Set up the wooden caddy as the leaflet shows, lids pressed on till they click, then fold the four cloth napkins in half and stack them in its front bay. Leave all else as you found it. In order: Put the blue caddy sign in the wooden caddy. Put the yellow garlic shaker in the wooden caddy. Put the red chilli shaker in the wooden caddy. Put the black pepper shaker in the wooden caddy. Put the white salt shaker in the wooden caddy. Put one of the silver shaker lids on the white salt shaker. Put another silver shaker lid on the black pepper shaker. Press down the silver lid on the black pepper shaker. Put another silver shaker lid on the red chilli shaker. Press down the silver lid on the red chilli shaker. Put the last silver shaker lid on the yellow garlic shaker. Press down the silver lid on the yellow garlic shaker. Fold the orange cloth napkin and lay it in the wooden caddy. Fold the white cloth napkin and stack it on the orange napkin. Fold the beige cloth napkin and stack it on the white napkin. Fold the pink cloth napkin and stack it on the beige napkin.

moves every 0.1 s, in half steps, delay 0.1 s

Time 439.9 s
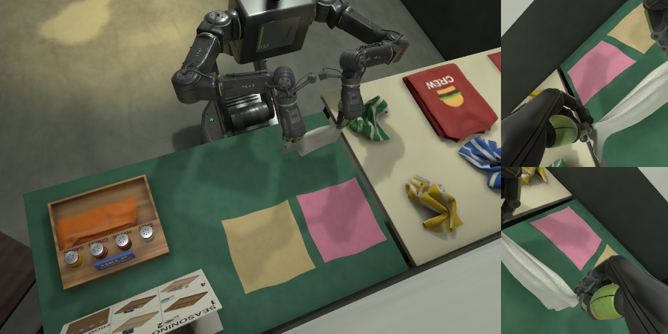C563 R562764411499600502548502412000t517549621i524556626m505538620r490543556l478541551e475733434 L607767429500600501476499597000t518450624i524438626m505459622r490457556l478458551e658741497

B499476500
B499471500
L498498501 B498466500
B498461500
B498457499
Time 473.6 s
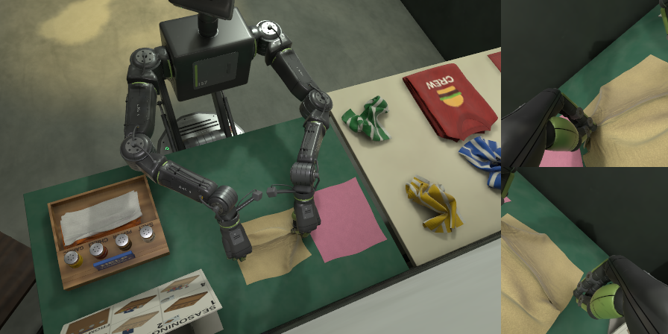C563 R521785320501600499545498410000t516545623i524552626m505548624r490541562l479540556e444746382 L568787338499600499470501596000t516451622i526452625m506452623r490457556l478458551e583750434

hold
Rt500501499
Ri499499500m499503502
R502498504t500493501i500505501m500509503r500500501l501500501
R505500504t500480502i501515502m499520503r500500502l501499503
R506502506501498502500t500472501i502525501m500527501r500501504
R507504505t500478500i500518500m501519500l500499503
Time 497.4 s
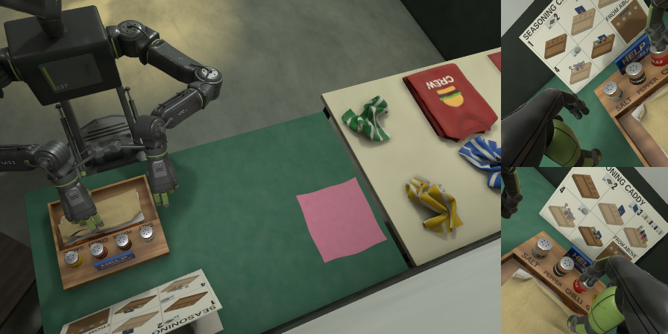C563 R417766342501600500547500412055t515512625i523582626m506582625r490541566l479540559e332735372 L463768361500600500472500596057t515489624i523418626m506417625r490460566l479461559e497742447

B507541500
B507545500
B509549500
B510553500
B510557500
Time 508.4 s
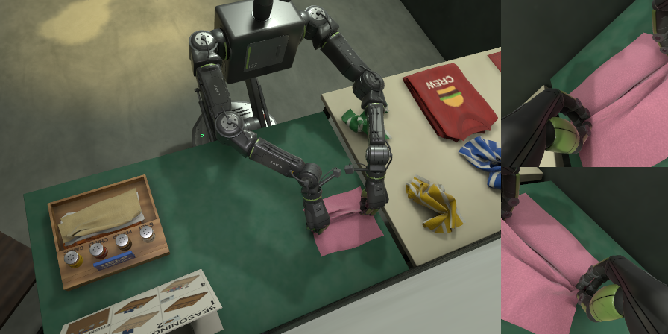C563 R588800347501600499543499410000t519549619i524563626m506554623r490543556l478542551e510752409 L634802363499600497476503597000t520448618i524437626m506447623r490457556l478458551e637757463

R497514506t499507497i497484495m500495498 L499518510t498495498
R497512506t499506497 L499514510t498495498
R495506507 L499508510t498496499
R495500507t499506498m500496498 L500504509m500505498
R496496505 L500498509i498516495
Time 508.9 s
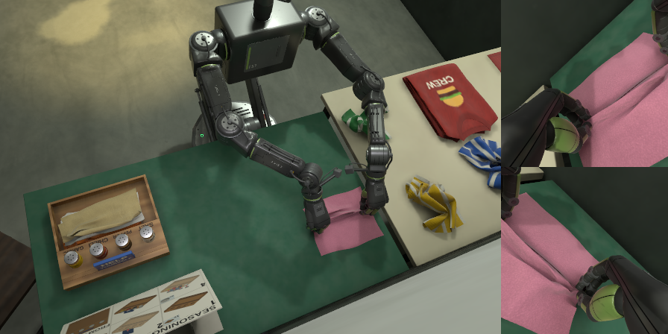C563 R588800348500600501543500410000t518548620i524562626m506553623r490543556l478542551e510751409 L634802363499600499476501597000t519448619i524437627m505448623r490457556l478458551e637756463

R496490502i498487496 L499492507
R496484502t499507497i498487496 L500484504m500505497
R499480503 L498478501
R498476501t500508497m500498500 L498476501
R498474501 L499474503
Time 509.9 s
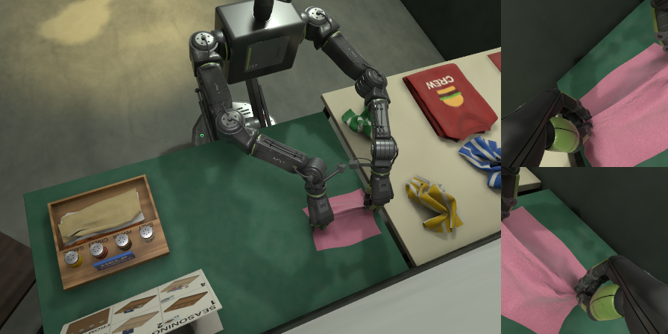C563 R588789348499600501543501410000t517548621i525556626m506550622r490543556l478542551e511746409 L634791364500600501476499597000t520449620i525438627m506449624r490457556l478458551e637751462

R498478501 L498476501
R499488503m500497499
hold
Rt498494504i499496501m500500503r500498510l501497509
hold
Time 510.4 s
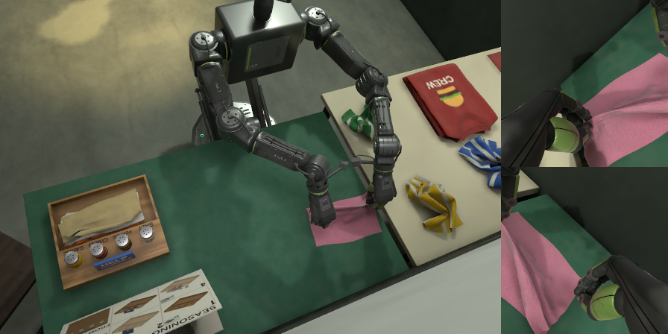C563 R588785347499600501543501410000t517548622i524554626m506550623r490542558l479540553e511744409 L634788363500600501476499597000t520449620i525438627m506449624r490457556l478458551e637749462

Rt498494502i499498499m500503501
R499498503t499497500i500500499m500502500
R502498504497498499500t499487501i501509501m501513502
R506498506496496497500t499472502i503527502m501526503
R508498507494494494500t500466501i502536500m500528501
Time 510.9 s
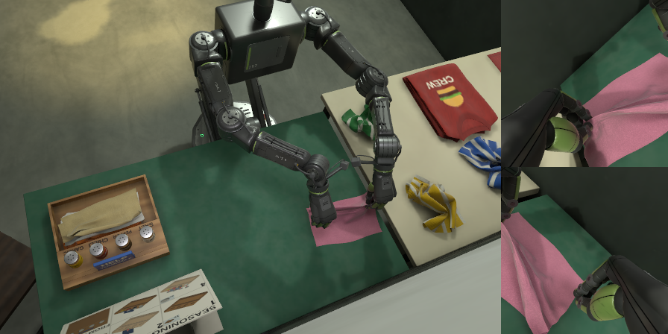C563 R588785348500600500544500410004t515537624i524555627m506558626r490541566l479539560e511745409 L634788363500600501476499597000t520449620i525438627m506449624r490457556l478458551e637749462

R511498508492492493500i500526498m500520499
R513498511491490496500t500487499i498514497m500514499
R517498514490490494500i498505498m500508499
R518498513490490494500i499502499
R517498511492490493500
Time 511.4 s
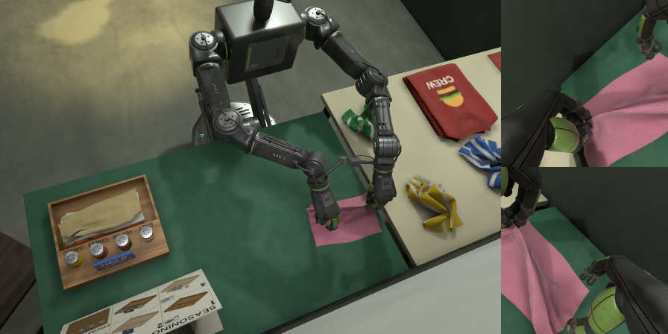C563 R593785350505600492551490415065t515506625i524587626m507587626r490541566l479539560e508747408 L634788363500600501476499597000t520449620i525438627m506449624r490457556l478458551e637749462

R517498511492490493500
R517498514490490494500
R518498515490490494500
R518498513492490493500
R518498513492490493500
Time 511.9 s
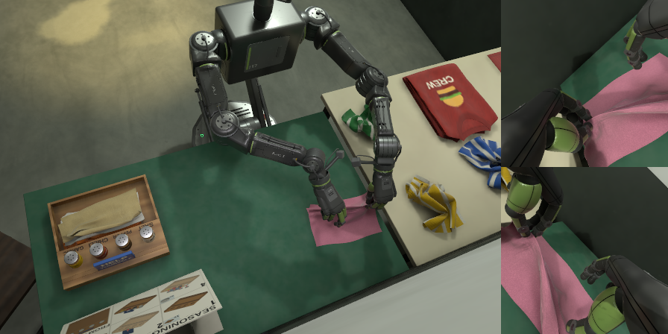C563 R598785352512598484558480421066t515506625i524587626m506588625r490541566l479539560e506749407 L634788363500600501476499597000t520449620i525438627m506449624r490457556l478458551e637749462

R519498514492490493500
R519500514489490492500
R520504516489490492500
R522510520491492491500
R523514521491492491500e505516502
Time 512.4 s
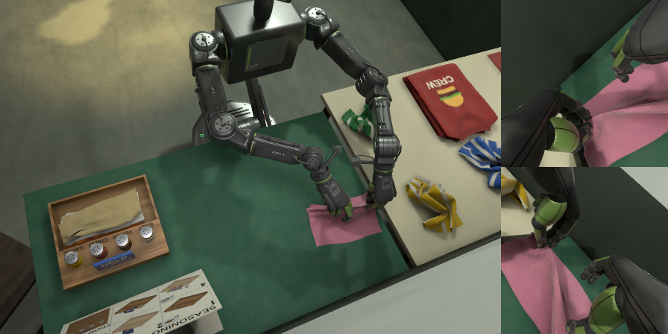C563 R604786356520595477563469429066t515506625i524587626m506588625r490541566l479539560e506753407 L634788363500600501476499597000t520449620i525438627m506449624r490457556l478458551e637749462

R521518518491492491500e499514503
R517522514493494492500
R510524506497496495500
R505522502
R503518501
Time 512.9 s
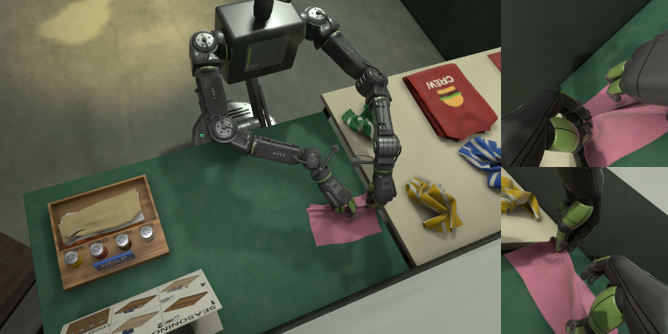C563 R610792358528592472565461434066t515506625i524587626m506588625r490541566l479539560e506757408 L634788363500600501476499597000t520449620i525438627m506449624r490457556l478458551e637749462

R503514501
hold
hold
hold
R498498501
R500504500
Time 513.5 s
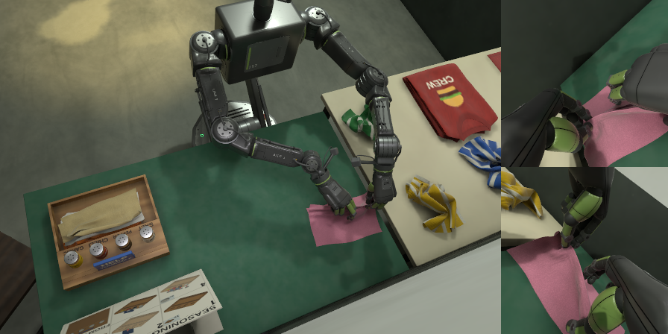C563 R610795358528592473565461434066t515506625i524587626m506588625r490541566l479539560e507758409 L634788363500600501476499597000t520449620i525438627m506449624r490457556l478458551e637749462

R502510499
R502514499
R498514501
R497514499
Rt501501500
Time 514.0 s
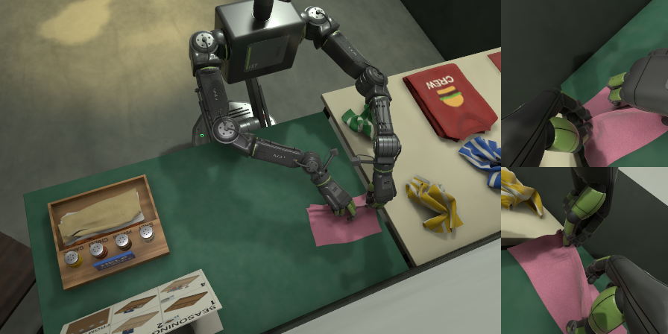C563 R611796358528592473565461434066t514506624i524587626m506588625r490541566l479539560e508759409 L634788364500600500476499597000t520449620i525438627m506449624r490457556l478458551e637749462

R498510496t502500500
hold
R497510499
Rt501501500
hold
R497510504 L499500503
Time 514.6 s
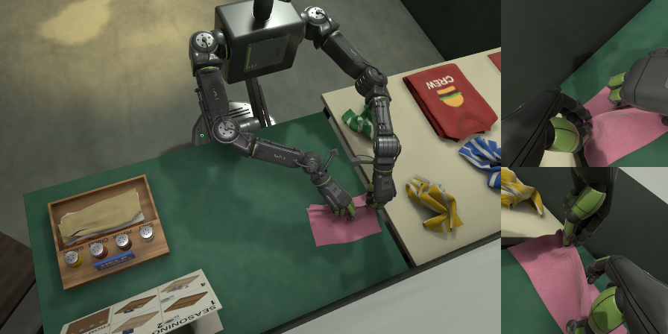C563 R611796358527592473565462434066t515506624i524587626m506588625r490541566l479539560e508759409 L634788364500600501476499597000t520449620i525438627m506449624r490457556l478458551e636749462

R495510507t502501501 L499502503
R494510510 L497506504
R494510515 L498506505
R495508519t503496500 L498508505
R492508523t504493500 L498510505
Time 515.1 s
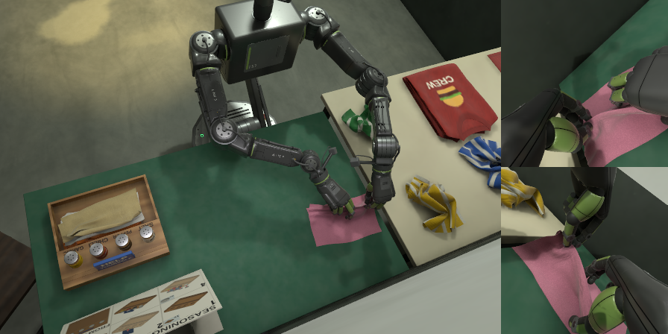C563 R609796360527592472565461435058t513514625i524587626m506588625r490541566l479539560e506760409 L634790364500600501476499597000t520449620i525438627m506449624r490457556l478458551e637751463

R491506525t504490500 L497512506
R491506525t504487500 L496510509
R489506526t504486500 L495510507
R489506526t504485500 L497512506
R489508526t504484499 L497512506
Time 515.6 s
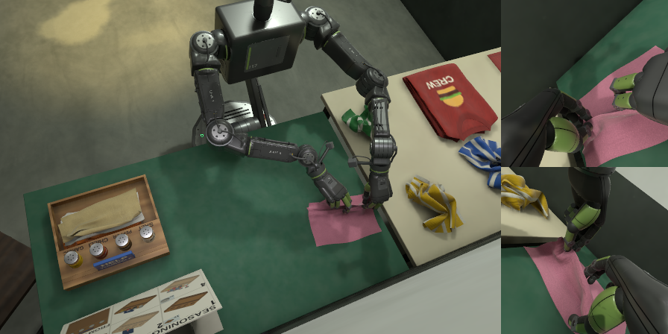C563 R607796366528592472565460435060t515512625i524587626m506588625r490541566l479539560e502762408 L633794366500600501476499597000t520449620i525438627m506449624r490457556l478458551e639753464

R489508526t503483499 L497512506
R489508526t503483499 L497510506
R490510524t503482499e488504500 L497508506
R489510522t503482498e493504499 L497506506
R491510521t502481498e496506500 L498504505
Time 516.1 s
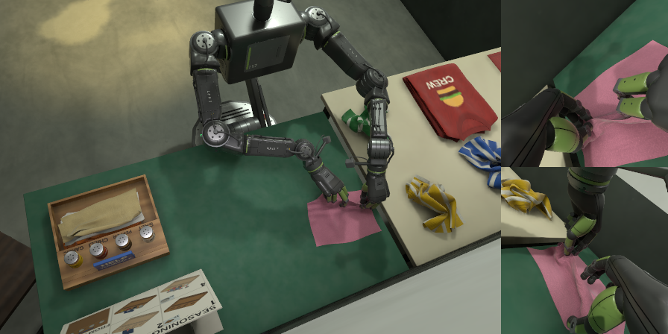C563 R605796371528592472565460435064t516509624i524587626m506588625r490541566l479539560e499762408 L633797367500600501476499597000t520449620i525438627m506449624r490457556l478458551e640755465

R493512520 L497502504
R492512518t501491500m500499500 L497500504
R493512513t500501501i500497500m500496500r500500499l500501499
Rt501507500i500494500m500494499r500500497l500500497 L499496503
Rt501507500i500494500m500494500l501500497
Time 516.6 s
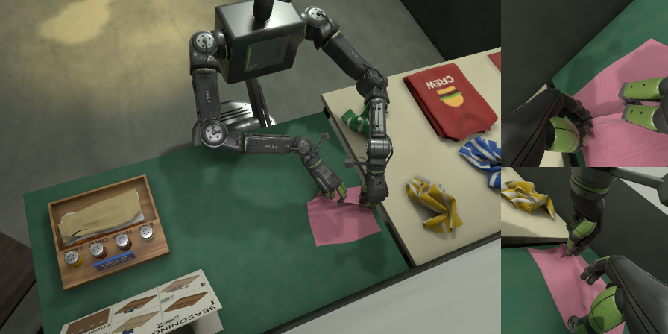C563 R604796374528592472565461435056t514513625i524584626m506584625r490541565l479539558e498763408 L632797367500600501476499597000t520449620i525438627m506449624r490457556l478458551e640755466

Rt502504500i500495500m500495500r500500497l501500497
Ri500496500m500496500r500500497l501501497
Ri500496500m500497500
Rm500497500r500501498l500501499 L500500500
hold
Rt501501500i500499500r500500501l500500501 L500500500
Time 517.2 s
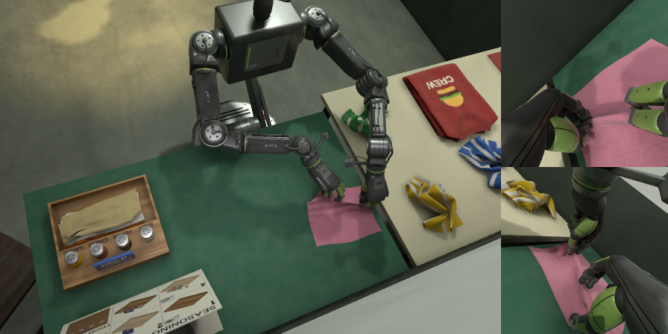C563 R604797374527592473565461434046t514515624i524577626m506577625r490541560l479540554e498763408 L633797367500600501476499597000t520449620i525438627m506449624r490457556l478458551e640755466

Rm500499500l500500502
Rr500499502l500499502
Ri500499500r499500502l500499502
hold
R500500500t502501500i500501500m500501500r500500502l500500501
R500490500t502498500i500505500m500504500r500500502l500500502
R500478500t501495500i500508500m500507500r500500502
R498468501499502498500t500494500m500507500r500500502l500500502
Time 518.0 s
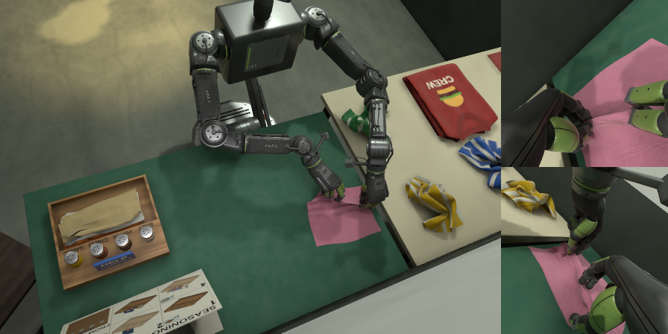C563 R605796374527592473565461434049t515514624i524579626m506579625r490541564l478539558e498762407 L633798367500600501476499597000t520449620i525438627m506449624r490457556l478458551e640755466

R489468497501506502500t500496500
R479474491505508504500
R470480482506510506500
R461484476506510506500
R459488475505510504500e481480495
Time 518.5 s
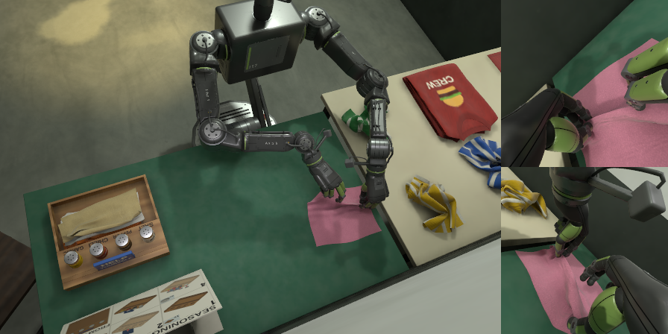C563 R600789371523594474561466429059t515510624i524584626m506584625r490541566l478539560e496758406 L633797367500600501476499597000t520449620i525438627m506449624r490457556l478458551e640755466

R459492475505510504500
R461494478507510505500
R462496477508512507500
R467496477508510507500
R468498479507508505500
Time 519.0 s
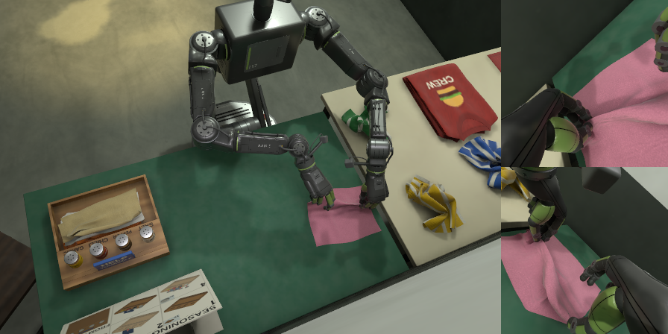C563 R588788364515597479555474421059t515510624i524584626m506584625r490541566l478539560e491754405 L633797367500600501476499597000t520449620i525438627m506449624r490457556l478458551e640755466

R472498483505508504500
R480498488504506503500
R487498493503504501500
R495498498
hold
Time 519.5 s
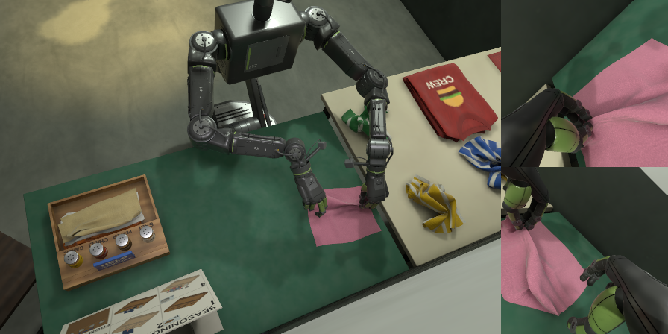C563 R583788360512598482552478417059t515510624i524584626m506584625r490541566l478539560e489754405 L633797367500600501476499597000t520449620i525438627m506449624r490457556l478458551e640755466

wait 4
R501500502
hold
hold
hold
R502496495t500506500i500495500m500495500
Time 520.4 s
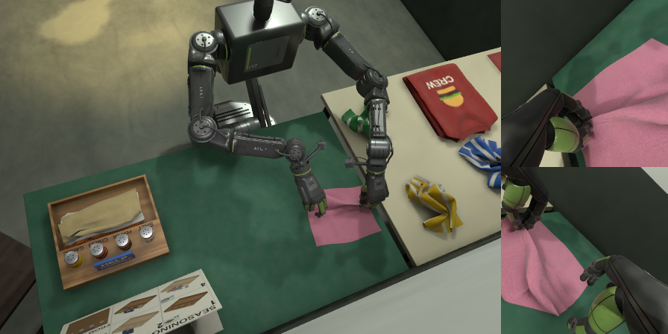C563 R584789360512598482552478417059t515510624i524584626m506584625r490541566l478539560e490754405 L633797367500600501476499597000t520449620i525438627m506449624r490457556l478458551e640755466

R504498486497500499500
R507498480495500498500i500495500m500495500
R510500476495502498500t500501500i500499500m500500501
R512500473494502497500t500505500i500497500m500498500r500500499l501500499
R512500473493502495500t500502500m500497500r500499500l501500500
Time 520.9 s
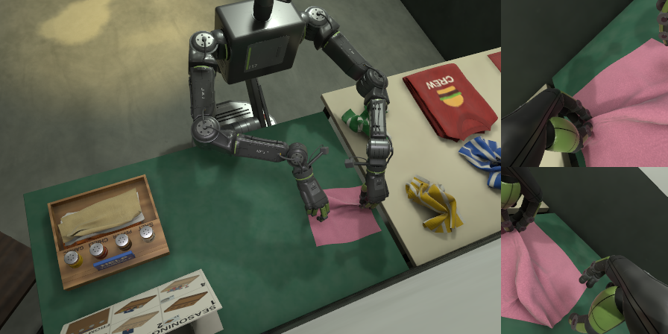C563 R587789353513596477551474418046t515517624i524577626m506579625r490541566l479539559e493754406 L633797367500600501476499597000t520449620i525438627m506449624r490457556l478458551e640755466

R509500475493502495500t500506499i500496499m500496499r500500499l500500499
R507500476494502497500t500499500i500499500m500499500r500500501l500500501
R506502478494502497500t500499500
R506504483494500497500i500501500e510502501
R505506484494500497500e510504501
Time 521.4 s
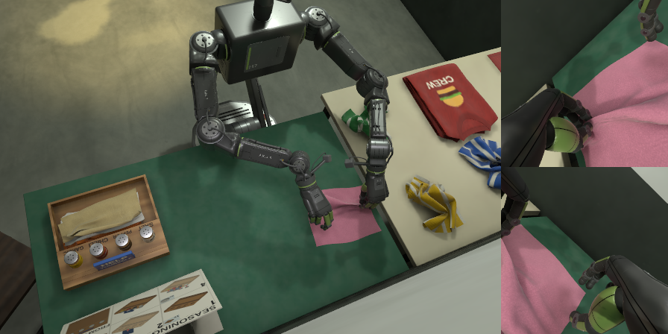C563 R589790347516595473549468419043t515518624i524576625m506577625r490540566l479539560e496756406 L633798367500600501476499597000t520449620i525438627m506449624r490457556l478458551e640756466

R503510485l500500499e513508502
R503516489e511508503
R502522492
R502518495
R498514496
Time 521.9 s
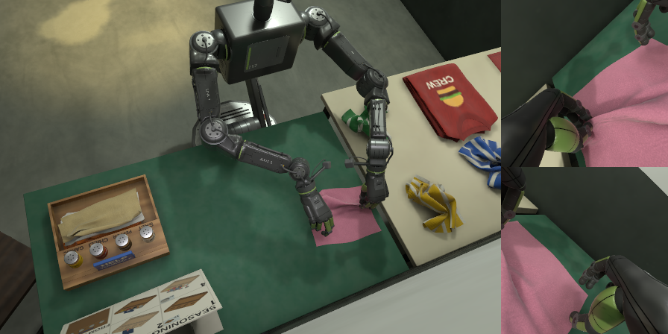C563 R590795344517594471548467419044t515518624i524576625m506577625r490540566l478539559e499758407 L633798367500600501476499597000t520449620i525438627m506449624r490457556l478458551e640755466

R499506498
hold
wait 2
R499500503
R504504498
R505508497
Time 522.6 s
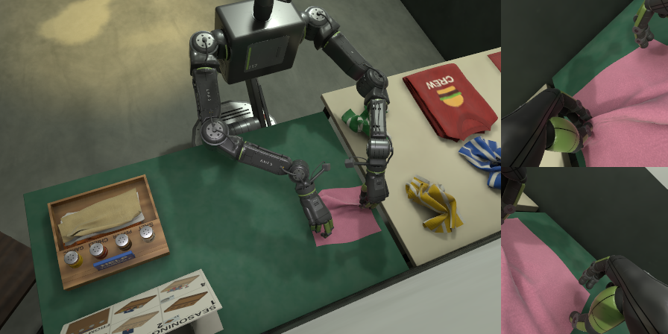C563 R590796343517594471548466419044t515518624i524576625m506577625r490540566l478539559e500759407 L633797367500600501476499597000t520449620i525438627m506449624r490457556l478458551e640755466

R502510499
R499508498
hold
R501506493
R503506489
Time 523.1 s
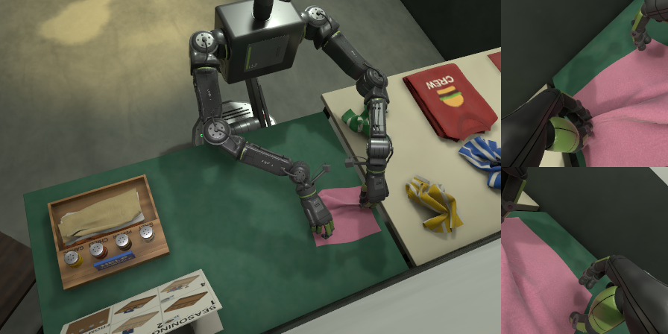C563 R591797343517594471548467419044t514517624i524576625m506577625r490540566l478539559e501759407 L633797367500600501476499597000t520449620i525438627m506449624r490457556l478458551e640755466

R505506484
R505506481t501503500
R508504477t501504500
R508504477t501505500
R510502476
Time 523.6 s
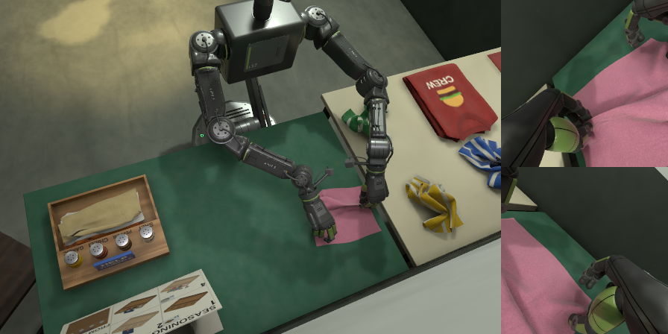C563 R594797338516595472548467419047t515515624i524576625m506577625r490540566l478539559e507758408 L633798367500600501476499597000t520449620i525438627m506449624r490457556l478458551e640755465

R510502476t501506500
R510500476
R510500476
R510498476
R507498480497502499500t500502500
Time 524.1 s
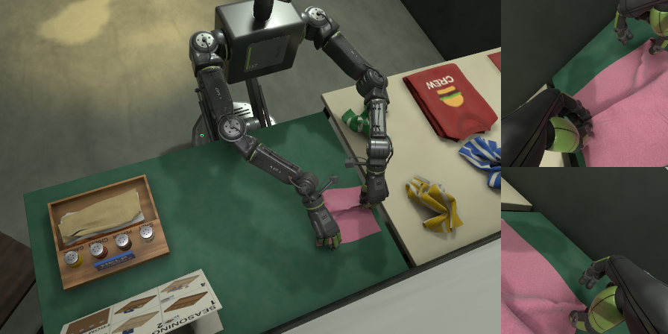C563 R597798331517594472549467419042t516519624i524576625m506577625r490540566l478539559e516757411 L633797367500600501476499597000t520449620i525438627m506449624r490457556l478458551e640755466

R506498483
R506498485497500499500t499501500
R505500488t499500500
R502500492
Rt499500500
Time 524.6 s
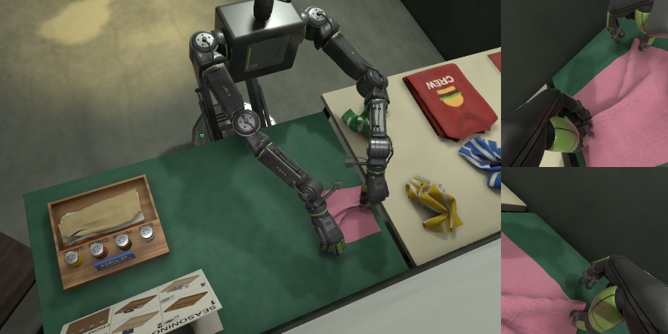C563 R599798327517594471548466419043t515518624i524576625m506577625r490540566l478539559e528755417 L633797367500600501476499597000t520449620i525438627m506449624r490457556l478458551e640755466

hold
Rt500500501
Rt500500501
Rt500499500
R496498502t500493499i500506500m500506500
R496490502t500492499
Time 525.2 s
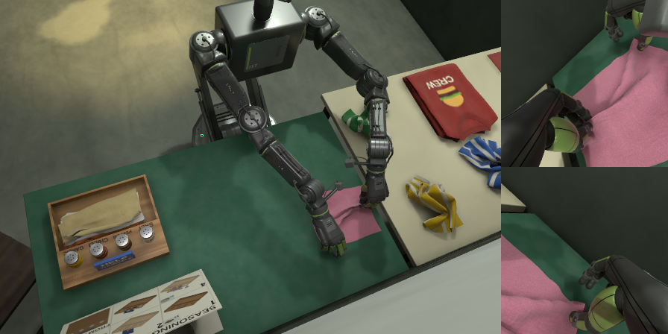C563 R599798327517594471548466419045t515517625i524577625m506578625r490540566l478539559e530754418 L633797367500600501476499597000t520449620i525438627m506449624r490457556l478458551e640755466

R496478505t500491499
R494470510500500500500t500496500
R489472517505502502500t500500501
R487478526509502504500t500502500
R485482531513502507500
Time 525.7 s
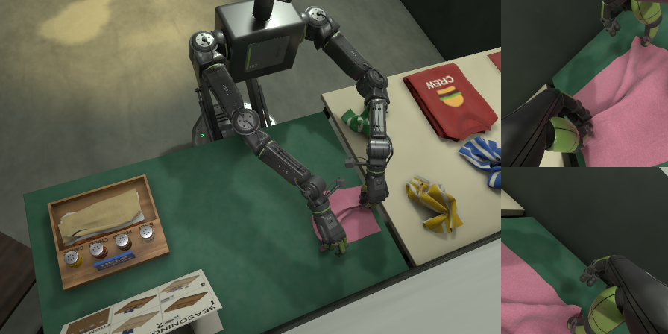C563 R598792330514596475548471417056t515511624i524582625m506582625r490540566l478539559e522753413 L633797367500600501476499597000t520449620i525438627m506449624r490457556l478458551e640755466

R484484536516502507500t500501500
R485488538516502509500
R484494536516502509500
R485496536516500507500
R486498533516500507500
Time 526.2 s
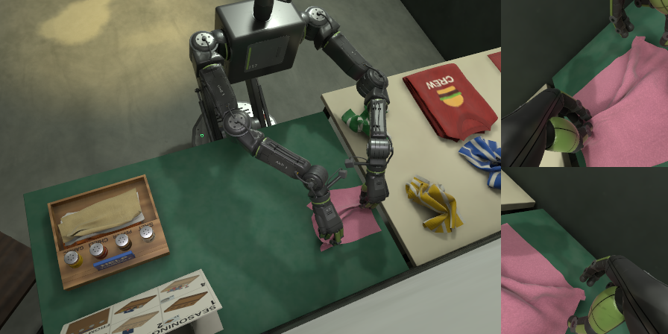C563 R594790339507599488548486414056t515511625i524582625m506583625r490540566l478539559e516751411 L633797367500600501476499597000t520449620i525438627m506449624r490457556l478458551e640755466

R487498530516500507500
R488498527514500508500
R490498524513500507500
R492498518509500504500
R493498513506500503500
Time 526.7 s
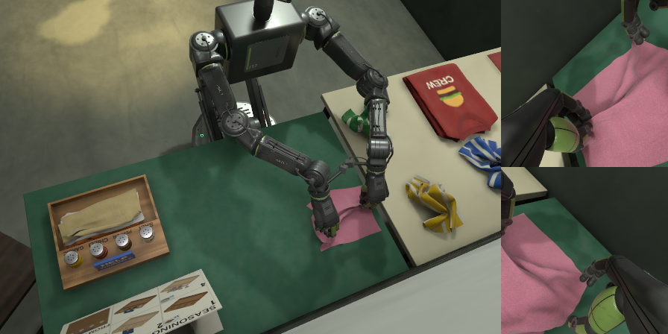C563 R591790346500600500549500413056t515511625i524582625m506583625r490540566l478539559e515750410 L633797367500600501476499597000t520449620i525438627m506449624r490457556l478458551e640755466

hold
hold
hold
R502502499499502498500t500497500i500504500m500503500
R505508497499504498500
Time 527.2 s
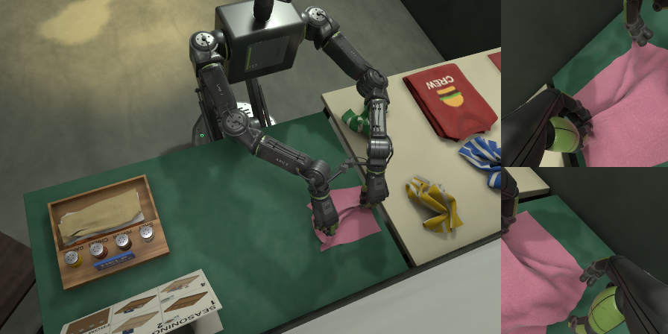C563 R592791346500600501548501412059t515510625i524584625m506584625r490540566l478539559e516750411 L633797367500600501476499597000t520449620i525438627m506449624r490457556l478458551e640755466

R508516498
R508522498
R504524498
R503522501
R499518503
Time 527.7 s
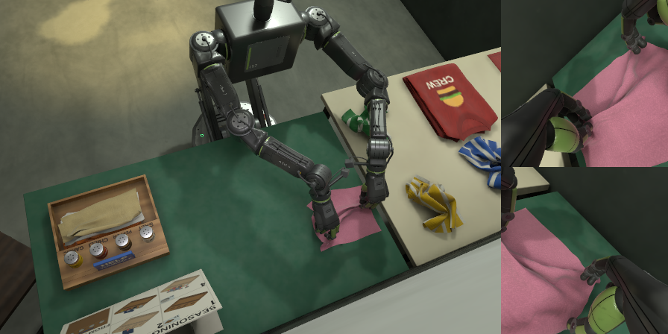C563 R594797345500600501548501412062t515509625i524586625m506585625r490540566l478539559e520752412 L633798367500600501476499597000t520449620i525438627m506449624r490457556l478458551e640755466

R496512502
R496504502
R496500502
hold
hold
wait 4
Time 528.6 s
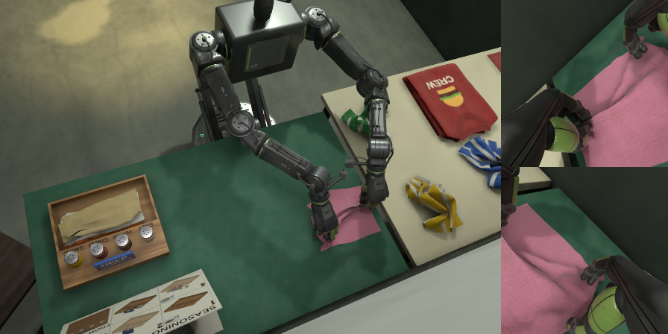C563 R594799345500600501548501412062t515509625i524586625m506585625r490540566l478539559e520753413 L633797367500600501476499597000t520449620i525438627m506449624r490457556l478458551e640755466

hold
R496502502
R496512502
R496518505
R496520505
R497524504501500502500
R497522504t500499500i500499500
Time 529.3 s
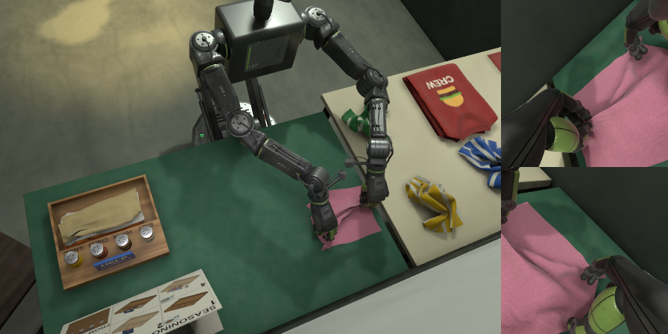C563 R593800345500600500547500412062t515509624i523586625m506586625r490540566l478539559e521754413 L633797368500600500476499597000t520449620i525438627m506449624r490457556l478458551e640755466

hold
R496520502
Ri501499501
Rt501499500m500500501
R496520505
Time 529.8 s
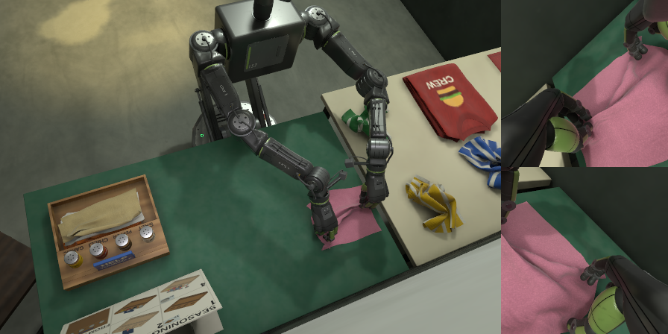C563 R594800345500600500547500412062t515508624i524585626m506585625r490540566l478539559e521754413 L633797367500600501476499597000t520449620i525438627m506449624r490457556l478458551e640755465

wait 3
R496518505
Rt500506501i500498500m500498500r500500499
Rt501517499i500493500m500492499r500500497l500500498
Rt502528496i499487499m500487498l501500497
Rt502532494i499484498m500486497r500500497
